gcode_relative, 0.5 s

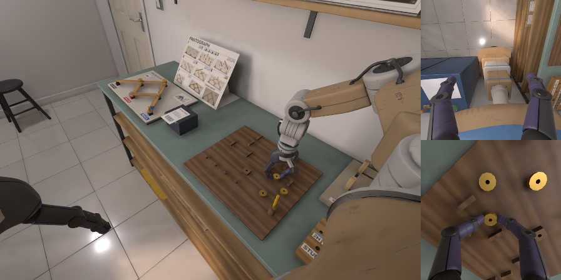R 288 -552 24, 1 0 -100, 60 80 0, 20, tips 0 -19 145, 0 17 146. L 284 48 350, -1 0 -100, 0 -100 0, 126, tips 0 75 146, 0 -74 147. Base. Head -40 42. Camera 80 -57 639, 57 -48 -67, -64 -77 0

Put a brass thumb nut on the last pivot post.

T1 G91 G1 X0.6 Y0.1 Z54.7 A-0.2 B0.1 C0.5 S5.1
T1 M100 (index) 0.0 -1.0 0.0
